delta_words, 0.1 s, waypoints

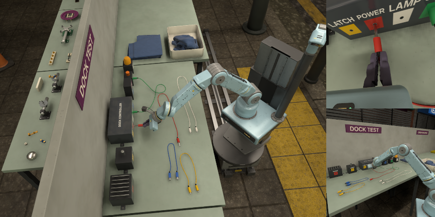R -168 1246 901, -76 64 -6, -7 1 100, 5. Base. Camera 1297, -4 77 63, 100 5 0

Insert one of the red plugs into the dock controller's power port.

R right 0 cw 1 close 5 B500500500
